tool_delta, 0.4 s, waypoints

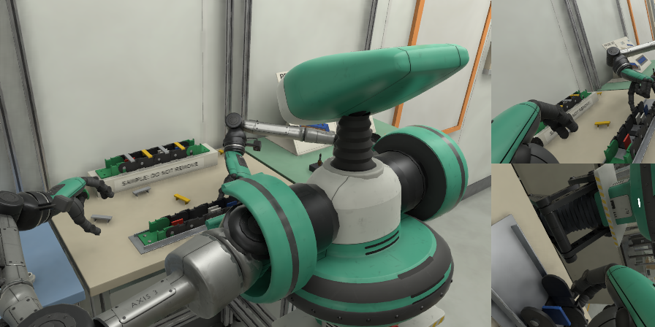R -23 647 1033, -42 85 -31, 60 0 -80, 56, tips 15 11 125, 23 82 125, 6 81 126, -10 42 56, -22 41 51. L -289 527 791, 44 80 42, -5 48 -87, 72, tips 15 -3 124, 24 -90 126, 6 -90 126, -10 -41 66, -21 -40 59. Base. Camera 1562, 2 45 89, 100 -4 0

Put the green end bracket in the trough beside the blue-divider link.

R499500495500500500514t500493500i500507500m500507500r500498508l501498506 L497497501501499497498t500498500i500501500m500501500r500500499l500500500 B500500500
